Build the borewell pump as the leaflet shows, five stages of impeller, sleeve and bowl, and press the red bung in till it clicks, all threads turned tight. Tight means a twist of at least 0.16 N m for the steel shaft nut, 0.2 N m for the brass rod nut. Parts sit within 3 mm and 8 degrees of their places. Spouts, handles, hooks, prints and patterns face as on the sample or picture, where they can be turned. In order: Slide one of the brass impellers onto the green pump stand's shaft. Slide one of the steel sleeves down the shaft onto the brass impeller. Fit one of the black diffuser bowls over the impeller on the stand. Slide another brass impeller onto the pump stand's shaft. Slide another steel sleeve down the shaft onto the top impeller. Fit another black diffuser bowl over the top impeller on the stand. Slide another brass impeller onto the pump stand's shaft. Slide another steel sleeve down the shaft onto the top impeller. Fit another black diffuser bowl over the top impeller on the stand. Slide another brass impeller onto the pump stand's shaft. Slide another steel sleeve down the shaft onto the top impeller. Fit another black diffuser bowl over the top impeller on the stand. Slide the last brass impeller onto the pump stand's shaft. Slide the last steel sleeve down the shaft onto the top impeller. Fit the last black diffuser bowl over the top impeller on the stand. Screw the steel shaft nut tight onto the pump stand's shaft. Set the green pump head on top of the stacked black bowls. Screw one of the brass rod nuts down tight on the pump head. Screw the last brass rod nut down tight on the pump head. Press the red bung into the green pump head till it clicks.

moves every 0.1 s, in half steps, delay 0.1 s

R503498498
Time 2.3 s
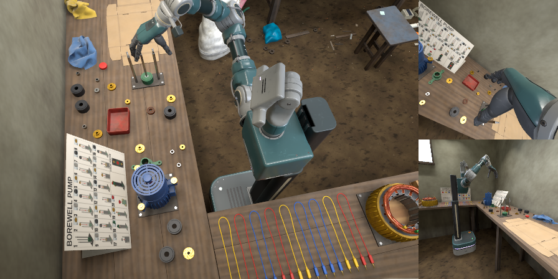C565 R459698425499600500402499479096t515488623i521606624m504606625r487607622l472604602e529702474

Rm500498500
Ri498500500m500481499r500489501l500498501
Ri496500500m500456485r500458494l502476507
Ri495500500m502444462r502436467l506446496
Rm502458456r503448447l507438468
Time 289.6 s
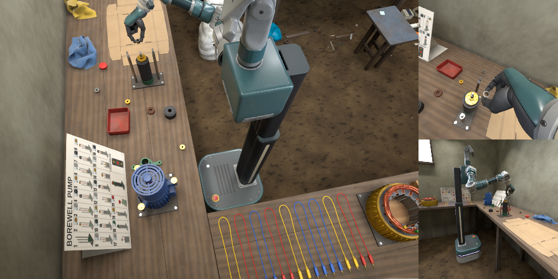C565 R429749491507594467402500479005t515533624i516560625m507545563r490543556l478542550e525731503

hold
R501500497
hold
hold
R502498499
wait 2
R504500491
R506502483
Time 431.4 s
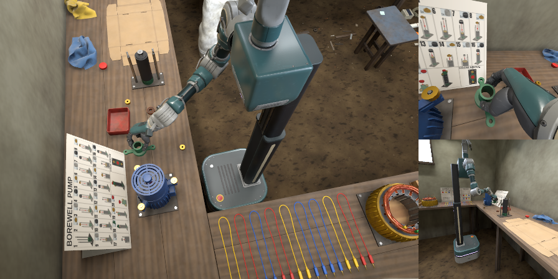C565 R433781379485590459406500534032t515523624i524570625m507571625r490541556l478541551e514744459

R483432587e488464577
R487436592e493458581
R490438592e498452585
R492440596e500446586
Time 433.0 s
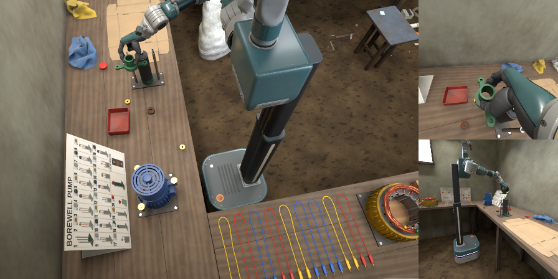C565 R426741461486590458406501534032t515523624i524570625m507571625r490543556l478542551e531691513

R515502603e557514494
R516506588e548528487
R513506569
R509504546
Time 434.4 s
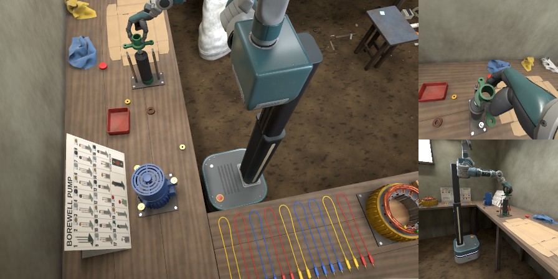C565 R430743487485590459406500534032t515523624i524570625m507571625r490543556l478542551e543696510

R504498488
R508500481500504500500
R507504477500506500500
R508508479500506500500
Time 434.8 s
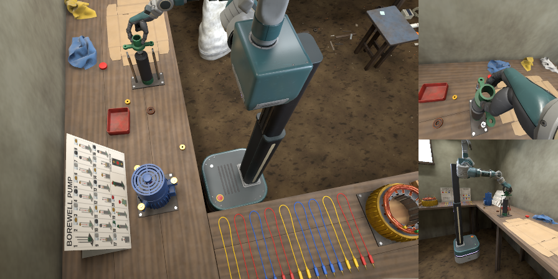C565 R431744485484590459407500536032t515523624i524570625m507571625r490543556l478542551e544698509

R505506485500504500500
R504508491
R502508496
R502510499
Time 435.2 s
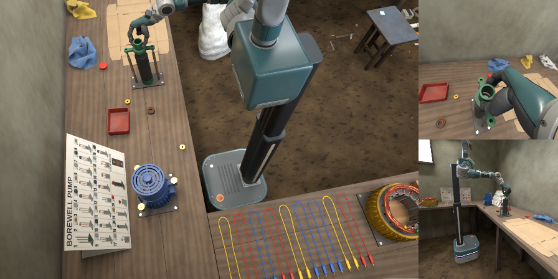C565 R431746482483590460408500539032t515523624i524570625m507571625r490543556l478542551e544700509

R502508499
R503506498
R503504498
hold
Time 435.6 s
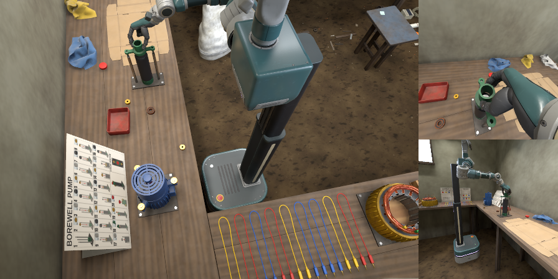C565 R431748482483590460408500538032t515524624i524571625m507571625r490543556l478542551e544700508

R504502500
hold
hold
R504496500
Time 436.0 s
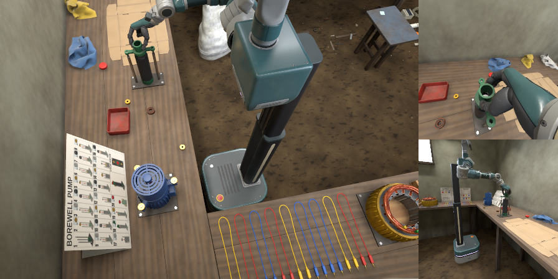C565 R431748482483590460408500538032t516524624i524571625m507571625r490543556l478542551e544700508

R504492500
R505492497
R506494494
R504496495
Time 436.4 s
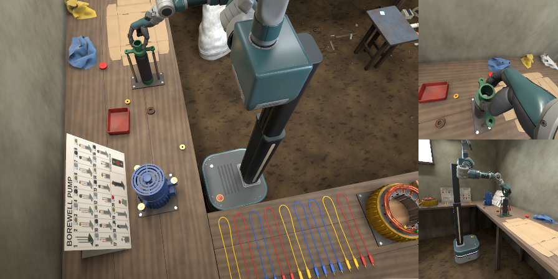C565 R431747482483590460408500538032t516524624i524571625m507571625r490543556l478542551e544700508

R502496499
R502496503
R502496503
R503498501
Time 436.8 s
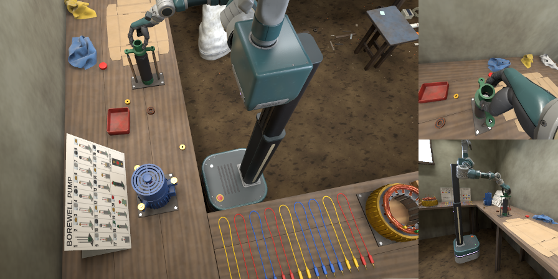C565 R431747482483590460408500539032t516524624i524571625m507571625r490543556l478542551e544700509

R502500496
R504504495t501526492
R502508496
R503506498
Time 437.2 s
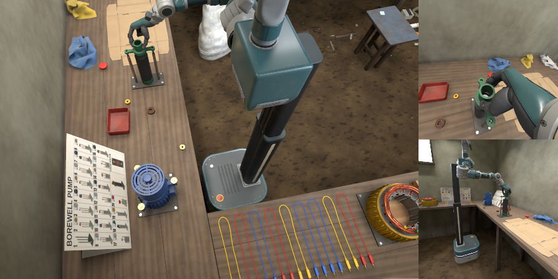C565 R431748482483590460408500538032t516524624i524571625m507571625r490543556l478542551e544700508

hold
hold
R504498500
R504494500e500492504
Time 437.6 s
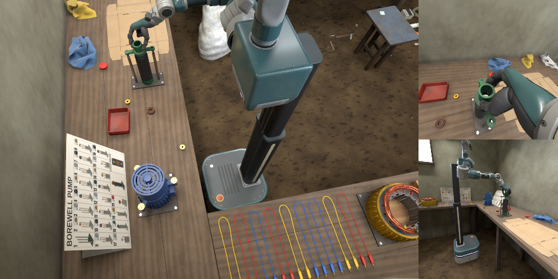C565 R431748482483590459408500538032t516524624i524571626m507571625r490543556l478542551e544700508

R504486500
R504478500
R501476502
R500480507499496503500
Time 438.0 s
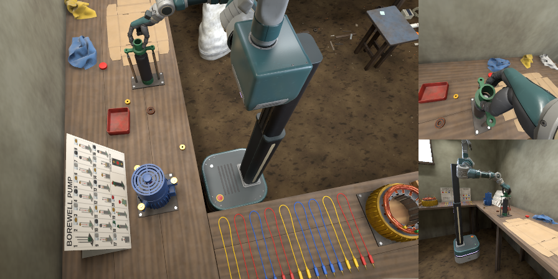C565 R431745483483590460408500539032t514524624i524570625m507571625r490543556l478542551e544699509

R497484514501494502500
R496488516500494500500
R497492514500496500500
R499494510500496500500
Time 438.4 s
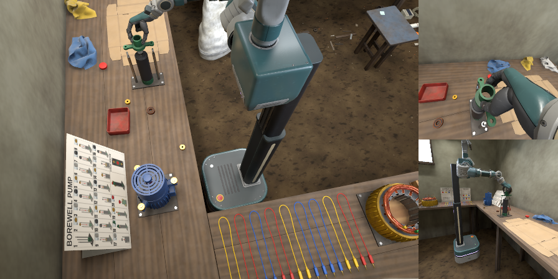C565 R430744486485590459406500535032t514524624i524570625m507571625r490543556l478542551e543697510

hold
hold
hold
hold
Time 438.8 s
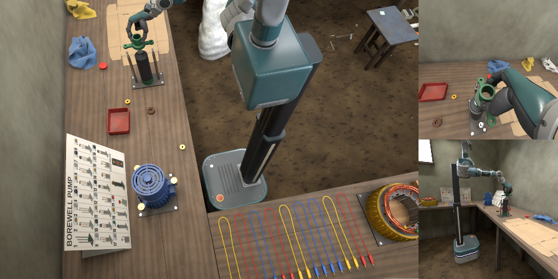C565 R430743487485590459406500534032t514523624i524570625m507571625r490543556l478542551e543696510

Rt504527492m499485495
hold
hold
R503496493500502500500
R504498488500506500500
